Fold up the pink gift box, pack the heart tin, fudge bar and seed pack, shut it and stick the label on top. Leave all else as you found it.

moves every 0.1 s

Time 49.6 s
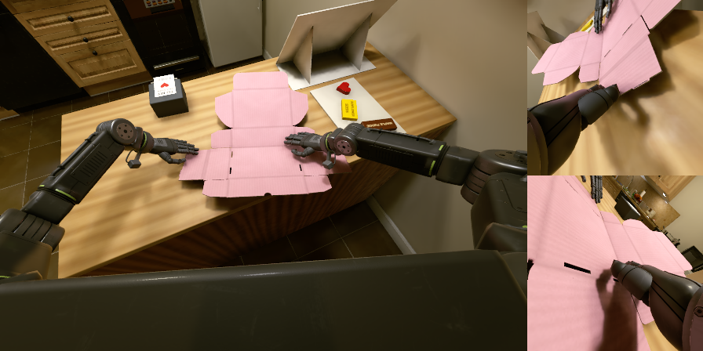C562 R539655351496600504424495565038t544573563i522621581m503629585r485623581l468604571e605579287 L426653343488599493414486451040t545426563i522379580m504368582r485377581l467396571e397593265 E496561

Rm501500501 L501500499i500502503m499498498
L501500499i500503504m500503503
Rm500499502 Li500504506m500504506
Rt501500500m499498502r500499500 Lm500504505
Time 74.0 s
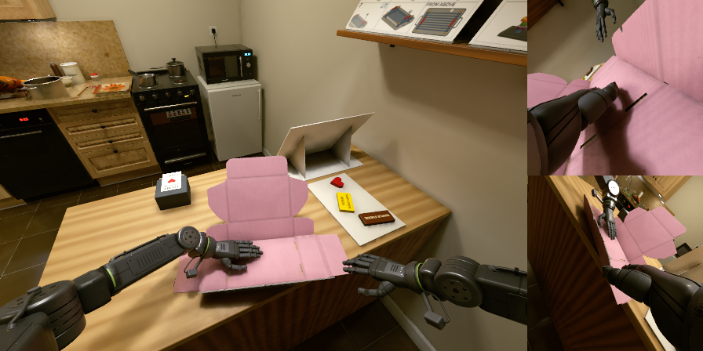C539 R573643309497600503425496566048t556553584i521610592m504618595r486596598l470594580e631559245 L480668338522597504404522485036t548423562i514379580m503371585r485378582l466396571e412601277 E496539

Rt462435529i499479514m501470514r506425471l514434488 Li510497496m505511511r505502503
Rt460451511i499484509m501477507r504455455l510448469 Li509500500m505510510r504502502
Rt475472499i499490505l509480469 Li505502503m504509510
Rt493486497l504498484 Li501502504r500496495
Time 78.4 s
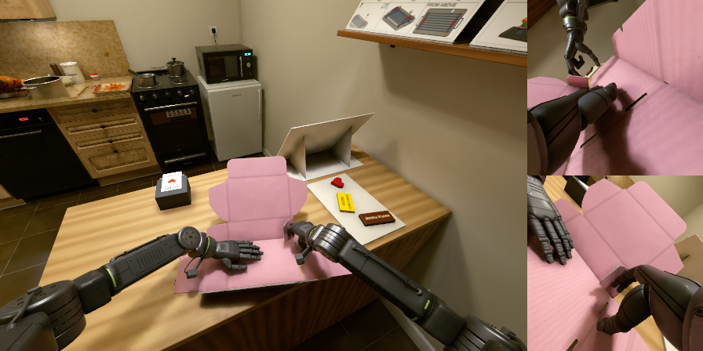C539 R531649346496599511459488590055t513506605i520574606m505573605r492534556l483533550e595612268 L480668337522597504404522485035t548423562i522380582m504370585r485379582l466396571e413601277 E496539

R558485503491482496500i500499500 Li500504505r501502502
R555491505493483497500 Li500503503r501501502
R549496492494485497500 Lr502502503
R541499471495486497500 Li501497496r502504505
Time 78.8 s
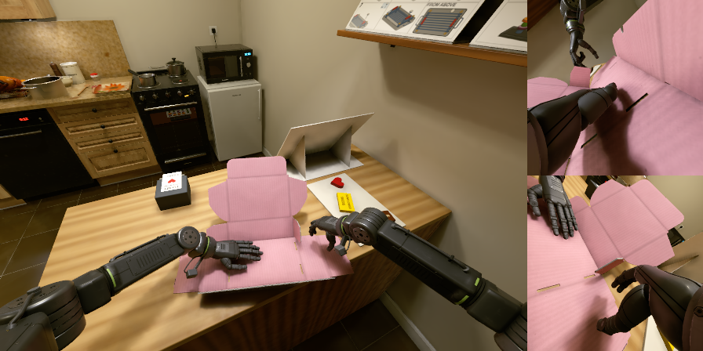C540 R550646345499600502441498581054t513506605i520573606m505573605r492534556l483533550e609599268 L480668337522597504404523485034t548423562i522381583m504371586r486379583l466396571e412601277 E496539

R536502452496487496500 Li501495494r501503504
R533502443496487496500 Lm501513512r501501502
R531503440495488497500 Li500496493r500501501
R529504440495488497500 Li500500499r499500500
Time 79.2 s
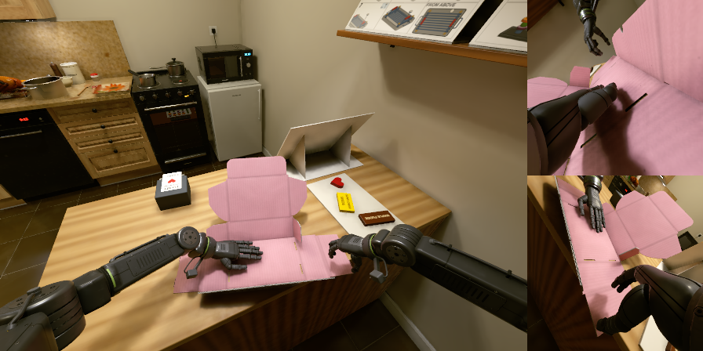C539 R562647326503600498430503571054t513506605i520573606m505573605r492534556l483533550e621587256 L480668337522597504404523485037t548423562i523376577m504371585r486379583l466396571e412601277 E496539

R522506439496491498500 Li500501501r499496494
R511508436 Lr499495494
R491508442498498499500 Li500499499r499495494
R468507456 Li500496495r499497495
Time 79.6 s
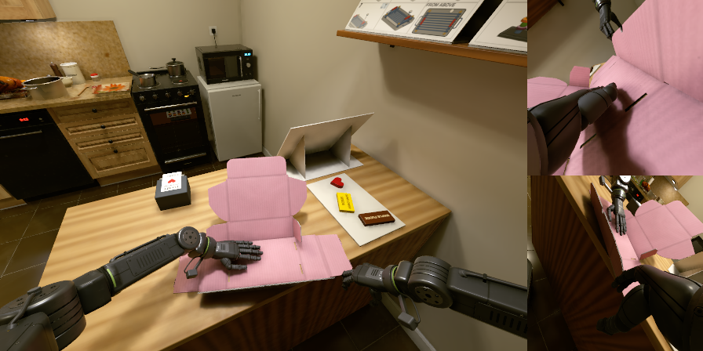C539 R564649305505600496426507567054t513506605i520573606m505573605r492534556l483533550e629572247 L480668338522597504404522485036t548423562i523378580m503370585r484375577l466396571e412601278 E496539

R460503481498502501500 Li500496493m502514513r500501501
R469499508498506502500e490530510 Li500499498r500501502
R485495526497512504500 Li500501501m503514513
R494492534496516505500 Li500501501r501500500
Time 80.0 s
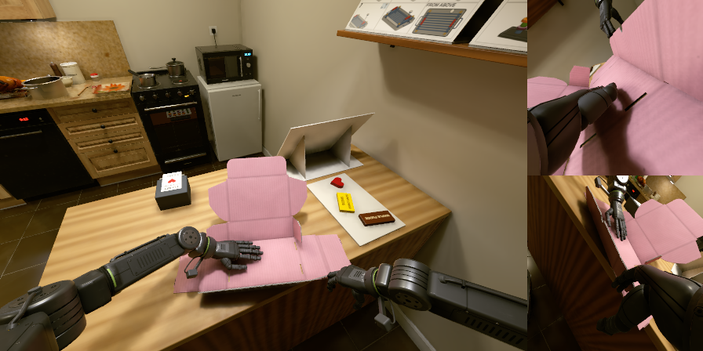C539 R555649308502600493432507573054t513506605i520573606m506573605r492534556l483533550e626580249 L480668337522598504404522485036t548423562i523378580m504370584r485376580l466396571e413601277 E496539

R495491532495520506500 Lm503514513r501502502
R492491527495521507500 Li501496494
R487492520495522507500
R481493515496522508500 Li501496494m502514513r500501501
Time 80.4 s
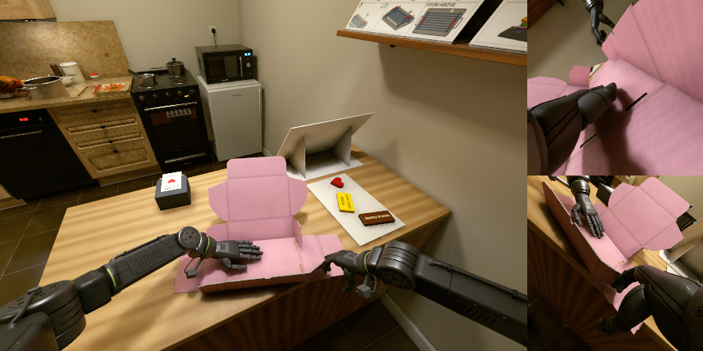C539 R551646317491599487452507587054t513506605i520573606m505572605r492534556l483533550e622587253 L480668337522598504404522485037t548423562i523377578m504370584r485378581l466396571e412601277 E496539

R477494510497522508500 Li500499498r500502502
R474495507498522508500m500502500 Li500500501r499503503
R473498503498519507500m500501500 Lr499503503
R474502501498514507500 Li500501501m501514513r499503503
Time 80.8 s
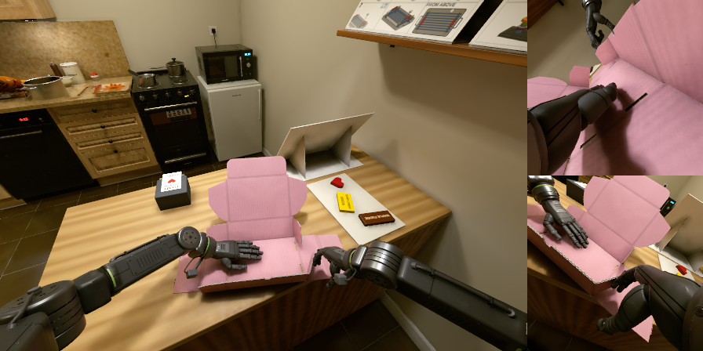C539 R542645319478597488475507597054t513506605i519572606m505573605r492534556l483533550e617596254 L480668337522598504404522485037t548423562i523377579m504370585r485379582l466396571e412601277 E496539

R476506499498510507500 Li499502503r500502503
R477508498498508506500
R477509497498508506500 Lm502513513r501503504
R477509498498508506500i501502499 Lr501503503
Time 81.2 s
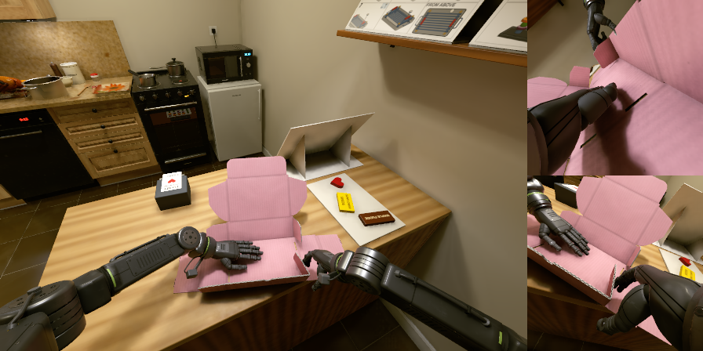C539 R534648319469594488485508599054t513506605i519572605m505573605r492534556l483533550e611604254 L480668337522597504404522485036t548423562i522379581m503370585r485378582l466396571e412601277 E496539

R482507498498507505500 Li501498497
R489504499 Li501496494m502513512
Li501496494m502511511r501502502
Li500498497m503510510
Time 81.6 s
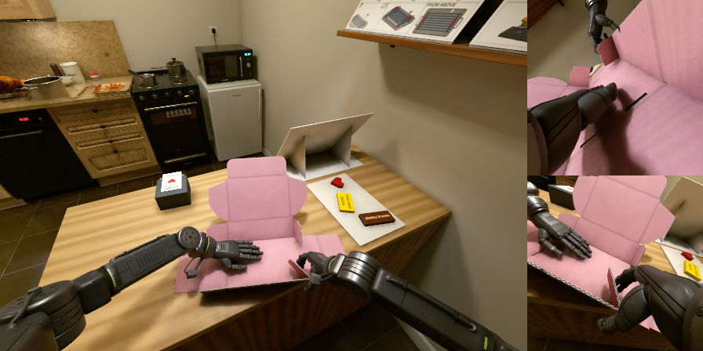C539 R530649319466593488489509599055t513506605i520574605m505573605r492534556l483533550e608608254 L480668337522597504404522485037t548423562i523376578m504370584r485378582l466396571e412601277 E496539

Ri501500501 Li500500501m503511510
Ri501499501 Lm502510510
Li500501502m502511511
Li500502503m502513513r500503503
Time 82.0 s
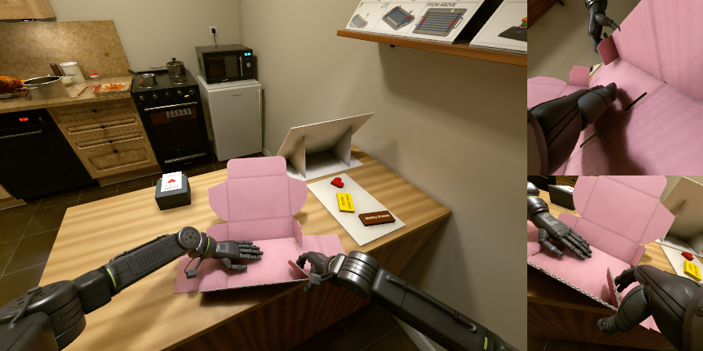C539 R530649319466593488489509599055t513506605i521573605m505573605r492534556l483533550e608608254 L480669337522598504404522485037t548423562i523377579m504370584r486378581l466396571e412601277 E496539

R499500499i500499500 Lr500503504
Li500500499m501514513r499504504
Li500497495m501514513r499504504
Li500496493m501514513r499504504
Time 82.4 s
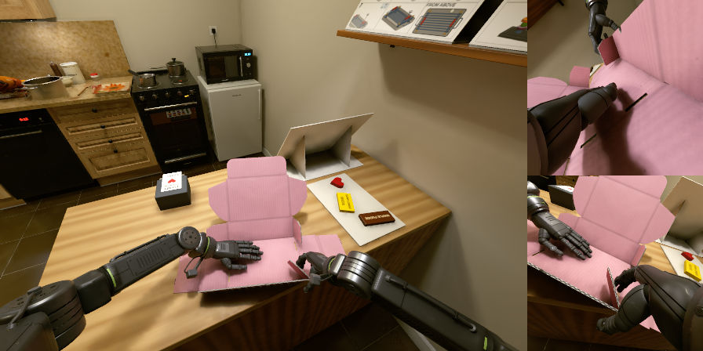C539 R530649319466593488489509599054t513506605i520573605m505573605r492534556l483533550e608608254 L480668337522597504404522485036t548423562i523378580m503371585r485379582l466396571e412601277 E496539

hold
Ri499500500 Li500498497r500502503
R498500501t500502500m500497500 Li500501500r501502503
R494500506t500508500m500492500 Lm502513512r502502502
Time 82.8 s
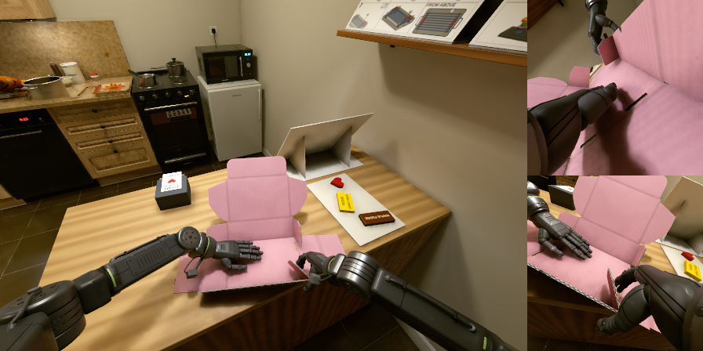C539 R530649319466593488489509599053t513507605i519573605m505572605r492534556l483533550e608608254 L480668337522597504404522485036t548423562i522378580m503371585r485378582l466396571e412601277 E496539

R489499510t500511500m500488500 Lm503513512r502502502
R488499508t500511500m500488500 Li500499498r502501500
R488498502t500498500m500488500 Li501496493
R490499497m500488500 Lm502512512r501502501
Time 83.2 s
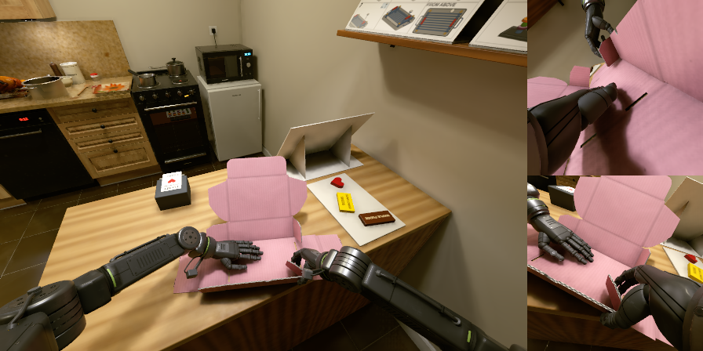C539 R526649321466593488489509599039t512513605i519573605m505558606r492534556l483533550e604610256 L480668337522597504404522485036t548423562i523378579m504370584r486378581l466396571e412601277 E496539

R491499495t501504499i500498500m500499499 Lm502512512r500502502
R493499495t501516498i500493500m500499498r500500498l500500498 Li500498497r498501502
R494499495t502524495i500489500m500496497 Li499500500m501513513r498503505
R495499495i500490499m500492496r500500497 Li500501501m501514513r498505506
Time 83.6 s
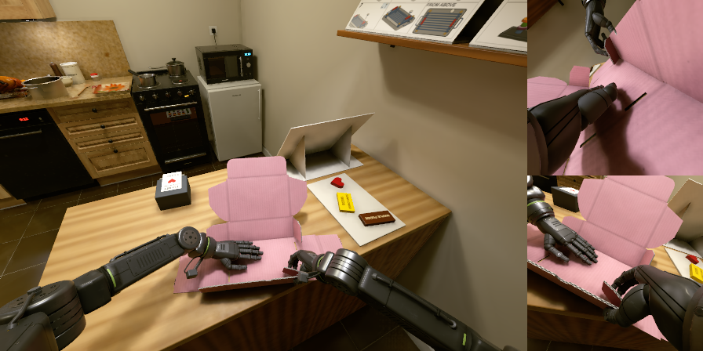C539 R524649320466593488489509599021t512526603i519565605m505555604r492534554l482533548e603612256 L480668337522598504404522485037t548423562i522377579m504370584r485378582l466396571e412601277 E496539

R495499495t502515496i499490499m499487496l501500498 Li500501501
R496499495t502512497i499492499m499489497r500500498
R496499496t503512497i500494499r500500498l501500498 Lm502514512r500503503
R496499495t504513496i500495499m500493498r500500498l500500498 Li501495493m502513512r500502501
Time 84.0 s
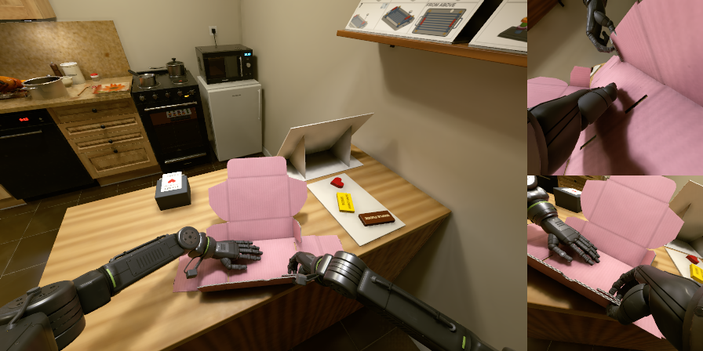C539 R523648318466593488489509599009t511530603i519555604m504548603r492534552l483533546e602612256 L480668337522597504404523485035t548423562i522379582m503372586r485380583l466396571e412601277 E496539

R496500495500500501500t504514496i500496499m500491498r500500498l500500498 Li501495493m503512511r501501500
R497500495t504514495i500497499m500490497r500500498l500500498 Lm503510510r501500499
R498500496t504514495i500497499m500488496r500500498 Li500501500m502509509r501499499
R499500496t503515495m500487495r500500498l500501499 Li500502502m500508509r500498499
